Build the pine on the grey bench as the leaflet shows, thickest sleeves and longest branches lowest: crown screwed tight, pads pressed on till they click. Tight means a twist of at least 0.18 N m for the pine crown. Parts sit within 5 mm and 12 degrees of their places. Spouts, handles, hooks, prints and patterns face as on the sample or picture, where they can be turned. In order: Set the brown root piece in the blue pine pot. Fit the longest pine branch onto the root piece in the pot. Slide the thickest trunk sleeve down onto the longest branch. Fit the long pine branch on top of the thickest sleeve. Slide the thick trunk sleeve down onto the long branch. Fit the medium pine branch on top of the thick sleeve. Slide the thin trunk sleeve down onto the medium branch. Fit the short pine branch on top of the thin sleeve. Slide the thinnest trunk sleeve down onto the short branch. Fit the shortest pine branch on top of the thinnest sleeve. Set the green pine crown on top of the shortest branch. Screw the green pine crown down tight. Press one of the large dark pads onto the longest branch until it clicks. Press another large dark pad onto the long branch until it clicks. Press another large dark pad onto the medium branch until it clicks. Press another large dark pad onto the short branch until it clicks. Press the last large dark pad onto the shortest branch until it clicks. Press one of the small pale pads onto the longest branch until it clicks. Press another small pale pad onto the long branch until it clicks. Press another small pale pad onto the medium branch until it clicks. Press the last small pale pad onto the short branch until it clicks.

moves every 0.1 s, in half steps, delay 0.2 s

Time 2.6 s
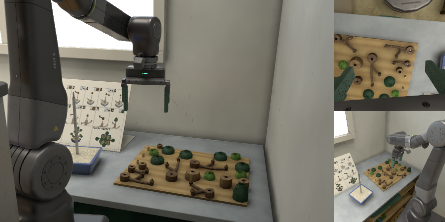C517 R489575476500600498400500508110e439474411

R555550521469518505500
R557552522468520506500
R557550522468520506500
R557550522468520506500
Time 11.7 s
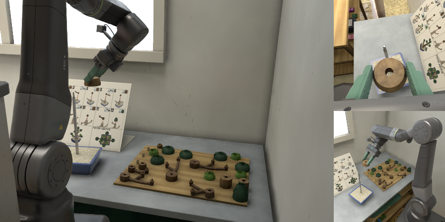C517 R433559517435573520530500595050e440477426

R453526504
R470528503
R486528501
R496530500
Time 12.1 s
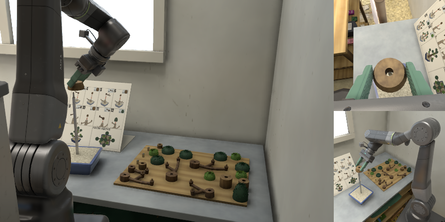C517 R421565519435573520530500595050e437477428

R499534497
R501538498
R501554498501500498500
R501574498
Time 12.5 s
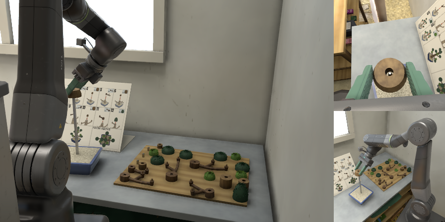C517 R419572519434573520530500595050e437478432

R498586499
R501590498
R501590498
R499590497
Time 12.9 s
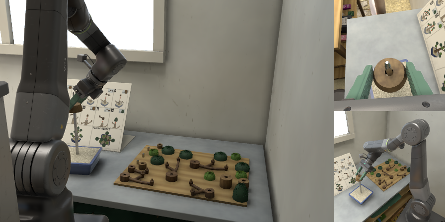C517 R419588519435573520530500595050e439482442

R499590497
R501590498
R501588498
R499584497
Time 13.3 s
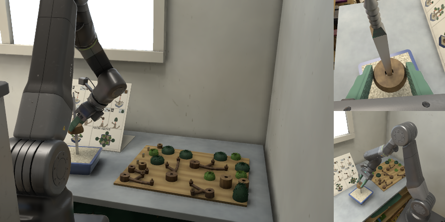C517 R419608519435573520530500595050e441490457

R499564497
R501540498
R501518498
hold
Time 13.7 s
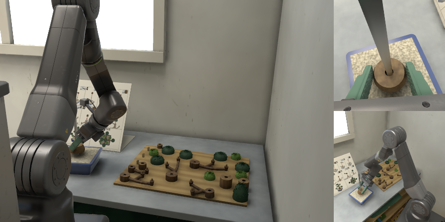C517 R419624519435573520530500595050e443498467

hold
R498500499500500500515
hold
hold
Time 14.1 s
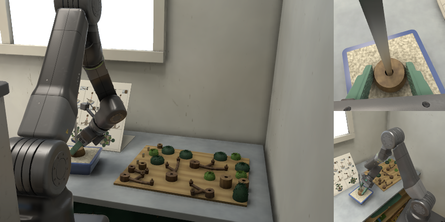C517 R419626519435573520530500595050e443498468

hold
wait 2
R513492494
R528486489500500500491
R553478483500504500500
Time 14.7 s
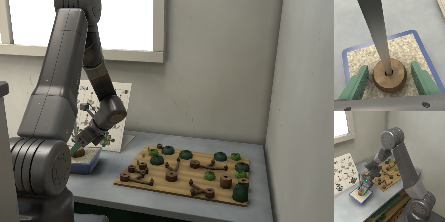C517 R420626519435573520530500595065e444498467

R570474477500510500500
R586474470500520500500
R594480468500530500500
R597484467501534498500
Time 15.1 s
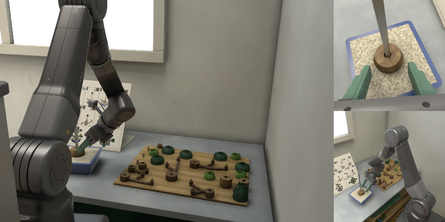C517 R432621515436573524535500594056e451494461

R597488467499536497500
R598494468498536499500
R598500468498536499500
R598502468499536497500
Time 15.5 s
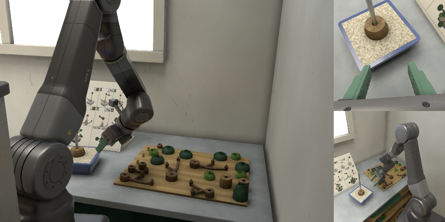C517 R453618509445574539558500582056e461491451

R597506470499536497500
R597510470498536499500
R599510471498536499500
R598510473498536499500
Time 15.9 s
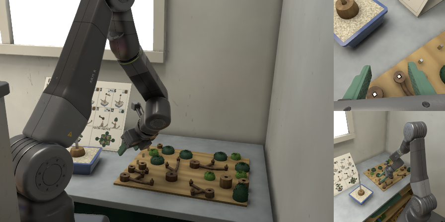C517 R475619502457574552577500563056e471490445

R598510473499536497500
R594508475501530498500
R586506477500524500500
R564504483498516499500
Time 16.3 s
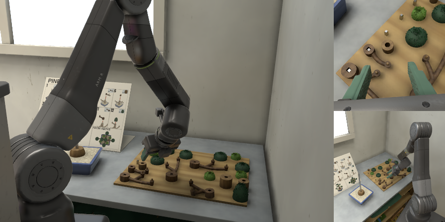C517 R496622496473575561591500541056e480492440

R539502489
R516500496
hold
R498498499
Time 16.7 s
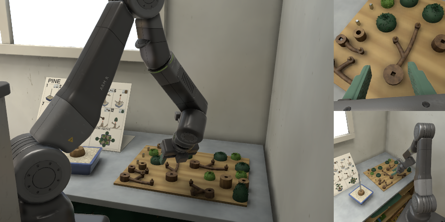C517 R509623493479575563595500532056e484494438

hold
R497500501
R494512506500502500500
R493526512
R494548510500502500500
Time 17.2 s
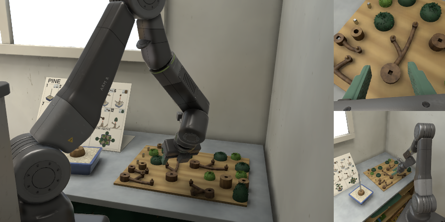C517 R509623493479575563595500532056e485494438

R496562507
R498556503
R497538501
R498516499
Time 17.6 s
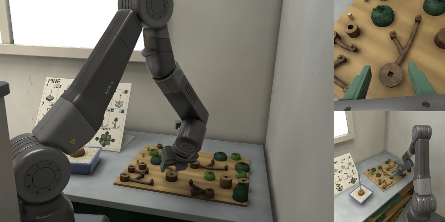C517 R508634495479575563595500531056e492502444

R499504497
hold
R498498499500500500481
R498498499
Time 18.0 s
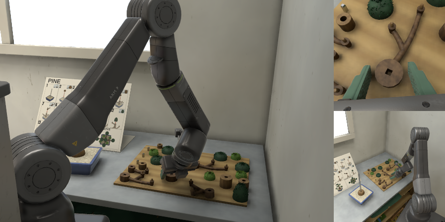C517 R508638495479575563595500531056e493504445

hold
hold
R498498499500500500494
hold
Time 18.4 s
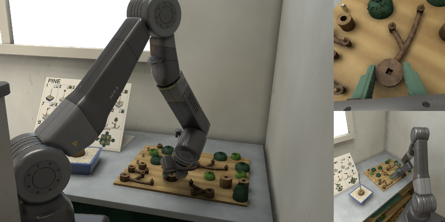C517 R508638495479575563595500531041e493504445

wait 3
R496498500
hold
R498498499
hold
hold
R498484499
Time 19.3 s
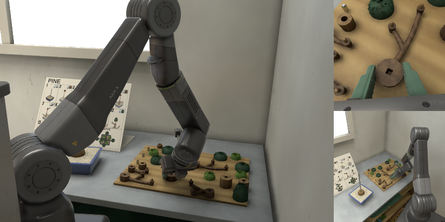C517 R508637495479575563595500531041e493504445

R498468499
R494448499
R491430499501496498500
R480416502503484499500
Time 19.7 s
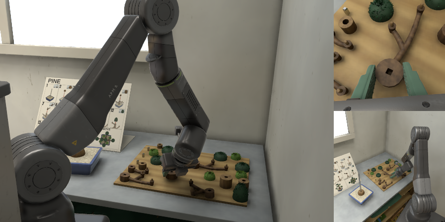C517 R508633495479575563595500531041e489499443

R470414503502472501500
R464420506500464500500
R459428506500462500500
R456432506500462500500
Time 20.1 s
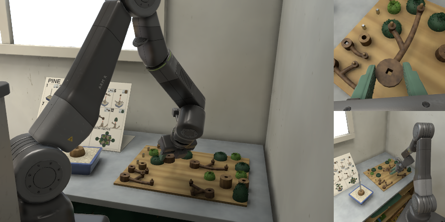C517 R503616496471575560590500544041e477490437

R455434508502460501500
R452436506502460501500
R451436508502462501500
R449436507500462500500
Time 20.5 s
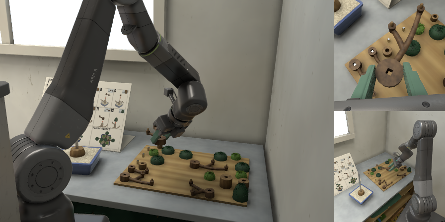C517 R494601498455575549573499568041e469485435

R449438507499462502500
R448440509501462503500
R446442507502462501500
R445442506500460500500
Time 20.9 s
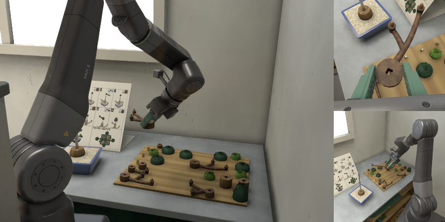C517 R484588500443574534551500586041e462483434

R442442507500460500500
R442446507501462503500
R439450508501462503500
R438454507500462500500
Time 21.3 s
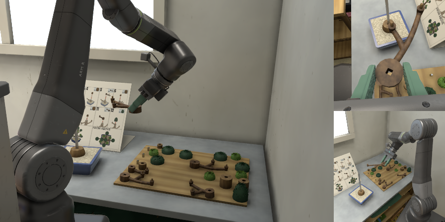C517 R472576502435574516524500597041e456481434

R433458506500462500500
R429464509501462503500
R429470513501462503500
R428478515499462502500
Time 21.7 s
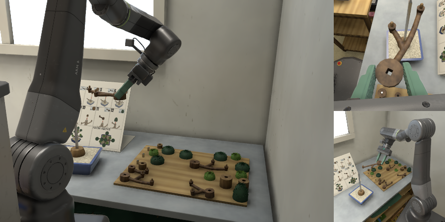C517 R459567503433574497495500600041e450481436

R424482517500462500500
R422488521500466500500
R421494523501472503500
R437498520501482503500
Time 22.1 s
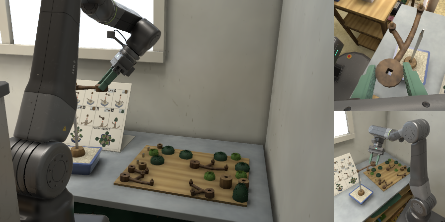C517 R443562507436574478467500594041e444483442

R458498512
R479498504
hold
R501498498500500500500
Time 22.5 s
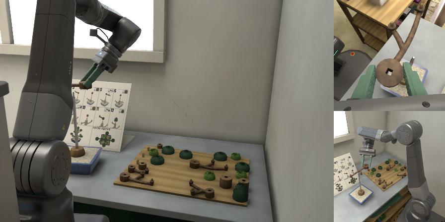C517 R431562512439573471457500590041e441484445

hold
R498500499
R488500504
R474504512
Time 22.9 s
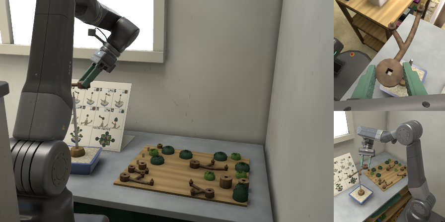C517 R431562512439573471457500590041e441484446

R462510521
R454516526
R460522520500502500500
R471524513
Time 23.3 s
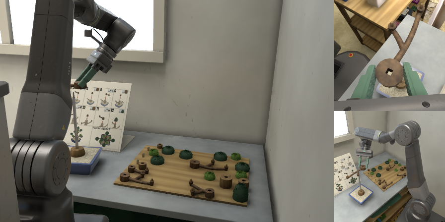C517 R425564515439573471457500590041e438485449

R487524506
R495526501
R498530499
R499532497
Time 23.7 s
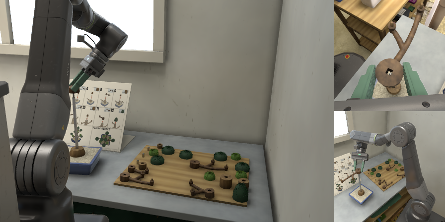C517 R420569519439573471458500591041e437487452

R501546498
R501564498
R501576498501500498500
R500580500
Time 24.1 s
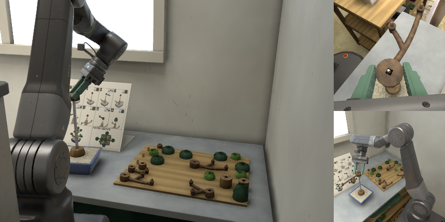C517 R419578518438573471458500591041e437490457

R498582499
R498584499
R501582498
R501582498
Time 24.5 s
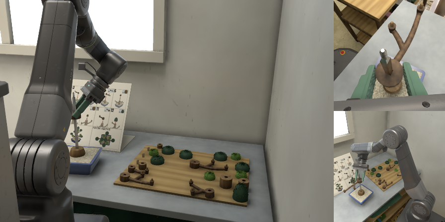C517 R419596518439574471458500591041e438495465

R500580500
R500574500
R500556500
R501536498
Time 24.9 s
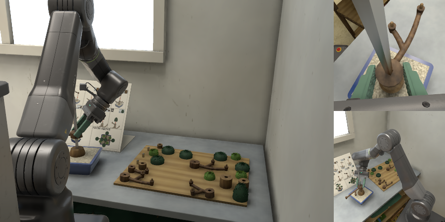C517 R419614518439574471458500591041e438503474

R501516498
hold
hold
R500498500500500500510
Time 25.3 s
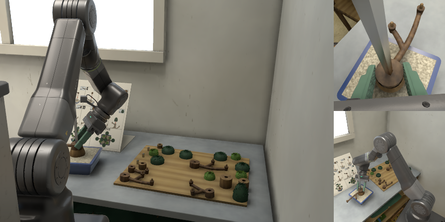C517 R419621518439574471458500591041e439506477

hold
hold
hold
R499500497
hold
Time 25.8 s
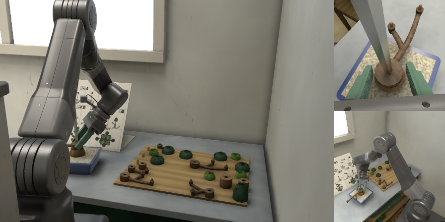C517 R420621519439574471458500591051e439506477

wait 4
R501498498
hold
hold
hold
R514492504
R530484509
R557476513
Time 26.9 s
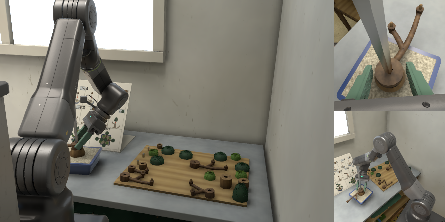C517 R421621519439574471458500591051e439506477

R581472513500500500497
R598478503500496500500
R607486490500490500500
R610492480500482500500
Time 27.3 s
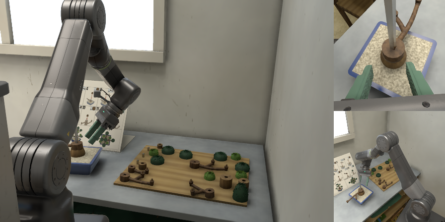C517 R437616521439574471457500590051e447506476

R610498473500476500500
R608502467500472500500
R609504465500472500500
R609504465498472499500
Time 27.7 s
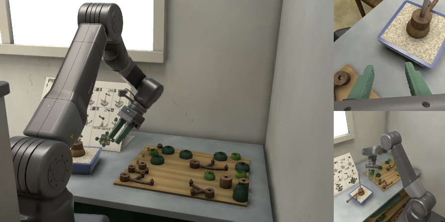C517 R461615516444574462443499582048e458510477

R608504464498472499500
R606506463500470500500
R609508463500470500500
R609508463500472500500
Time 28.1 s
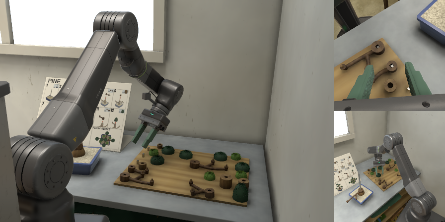C517 R484616509453573451427499569048e468516478

R607510462499472497500
R607510462499470497500
R607510462501470498500
R607508462500472500500
